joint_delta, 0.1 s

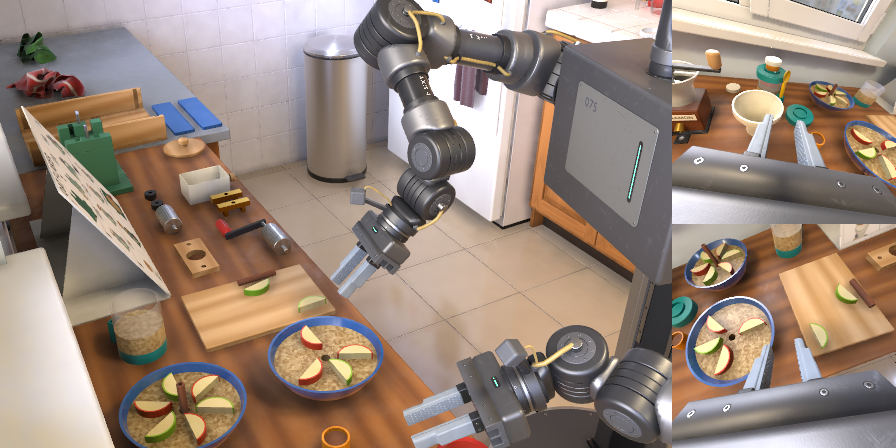R joints 111 -1 -123 115 -67 -35 23, 562 -46 98, 69 4 -72, 6 -100 0, 31. L joints 47 69 -67 132 1 -56 -101, 568 332 143, 94 -9 -34, -9 -100 1, 31. Torso joints 638. Camera 822 929 816, -21 -83 -51, -97 25 -1

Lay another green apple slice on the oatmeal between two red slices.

R473627473563600388317500 L500499500500499499500500
